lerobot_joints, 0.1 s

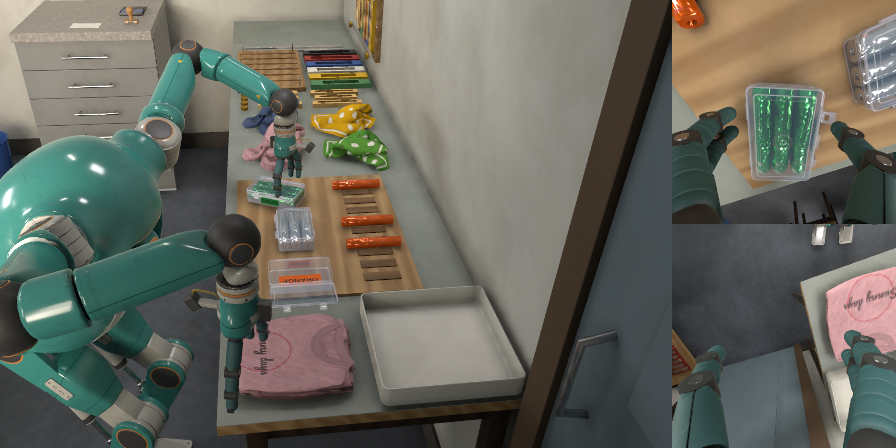R joints 152 98 -103 101 -69 99 122, 475 -380 221, 0 0 -100, 0 100 0, 126, tips 0 -75 146, 12 74 147, -12 74 147. L joints 100 125 -79 124 -75 73 -78, 365 451 71, 1 -2 -100, -19 -98 2, 104, tips 0 62 145, 12 -60 147, -12 -60 147. Torso joints 325. Base. Camera 695 -1035 933, -10 83 -55, 99 14 2
{"right_j1.pos": 151.8, "right_j2.pos": 98.4, "right_j3.pos": -103.2, "right_j4.pos": 101.1, "right_j5.pos": -68.7, "right_j6.pos": 99.1, "right_j7.pos": 122.3, "right_grip.pos": 100, "right_thumb_x.pos": 0.0, "right_thumb_y.pos": -74.9, "right_thumb_z.pos": 145.6, "right_index_x.pos": 11.5, "right_index_y.pos": 73.6, "right_index_z.pos": 146.7, "right_middle_x.pos": -11.5, "right_middle_y.pos": 73.6, "right_middle_z.pos": 146.7, "left_j1.pos": 100.3, "left_j2.pos": 124.6, "left_j3.pos": -78.8, "left_j4.pos": 123.6, "left_j5.pos": -74.6, "left_j6.pos": 73.1, "left_j7.pos": -78.5, "left_grip.pos": 83, "left_thumb_x.pos": 0.0, "left_thumb_y.pos": 61.6, "left_thumb_z.pos": 145.1, "left_index_x.pos": 11.5, "left_index_y.pos": -59.7, "left_index_z.pos": 146.6, "left_middle_x.pos": -11.5, "left_middle_y.pos": -59.8, "left_middle_z.pos": 146.9, "t1.pos": 325.1, "forward.pos": 0.0, "left.pos": 0.0, "turn_left.pos": 0.0}

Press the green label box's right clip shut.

{"right_j1.pos": 151.8, "right_j2.pos": 98.4, "right_j3.pos": -103.2, "right_j4.pos": 101.1, "right_j5.pos": -68.7, "right_j6.pos": 99.1, "right_j7.pos": 122.3, "right_grip.pos": 100, "right_thumb_x.pos": 0.0, "right_thumb_y.pos": -74.9, "right_thumb_z.pos": 145.6, "right_index_x.pos": 11.5, "right_index_y.pos": 73.6, "right_index_z.pos": 146.8, "right_middle_x.pos": -11.5, "right_middle_y.pos": 73.6, "right_middle_z.pos": 146.8, "left_j1.pos": 98.8, "left_j2.pos": 123.3, "left_j3.pos": -80.0, "left_j4.pos": 123.5, "left_j5.pos": -76.3, "left_j6.pos": 70.4, "left_j7.pos": -77.8, "left_grip.pos": 83, "left_thumb_x.pos": 0.0, "left_thumb_y.pos": 61.5, "left_thumb_z.pos": 145.2, "left_index_x.pos": 11.5, "left_index_y.pos": -60.1, "left_index_z.pos": 146.5, "left_middle_x.pos": -11.5, "left_middle_y.pos": -60.2, "left_middle_z.pos": 146.8, "t1.pos": 325.1, "forward.pos": -0.1, "left.pos": 0.0, "turn_left.pos": 0.0}
